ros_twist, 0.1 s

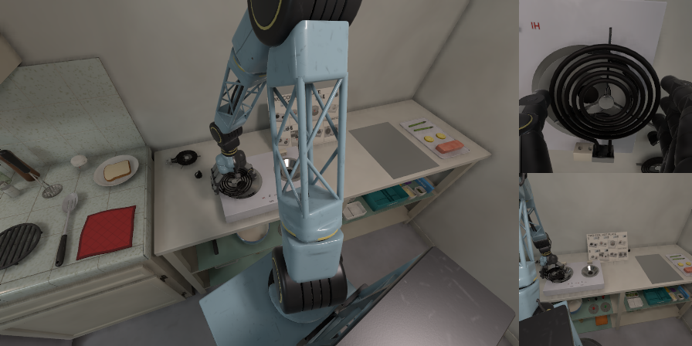R 537 -62 126, 2 -1 -100, 27 96 -1, 152, tips 0 -87 177, 30 82 179, 0 88 178, -30 83 179. Camera 4 161 841, 54 -36 -76, -55 -83 0

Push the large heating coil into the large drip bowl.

twist: {linear: {x: -0.004, y: -0.003, z: -0.002}, angular: {x: 0.00, y: 0.00, z: 0.00}}
gripper: {position: 0.137}
thumb: {thumb_x: 0.000, thumb_y: 0.000, thumb_z: 0.000}
index: {index_x: 0.000, index_y: 0.000, index_z: 0.000}
middle: {middle_x: 0.000, middle_y: 0.000, middle_z: 0.000}
ring: {ring_x: 0.000, ring_y: 0.000, ring_z: 0.000}
